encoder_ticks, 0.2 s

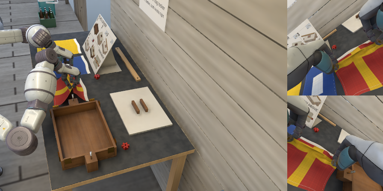R joints 97 47 -47 125 -130 101 -122, 698 -172 95, 0 0 -100, 100 -2 0, 0, tips 22 45 152, 25 65 153, 9 55 79. L joints 109 33 -63 121 48 -104 72, 697 13 95, 1 0 -100, -100 2 -1, 0, tips 23 -47 152, 27 -66 154, 8 -56 78. Torso joints 282. Base. Camera 551 -1469 1050, 33 71 -62, 93 -37 7
3153,2586,1516,3475,570,3203,661,0,22,45,152,25,65,153,9,55,79,3292,2418,1328,3430,2594,869,2863,0,23,-47,152,27,-66,154,8,-56,78,282,0,0,2048

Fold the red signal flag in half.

3221,2615,1490,3519,640,3225,711,0,24,61,146,27,51,147,9,56,78,3386,2440,1279,3471,2682,866,2933,0,24,-63,146,28,-50,147,8,-55,79,284,0,0,2048
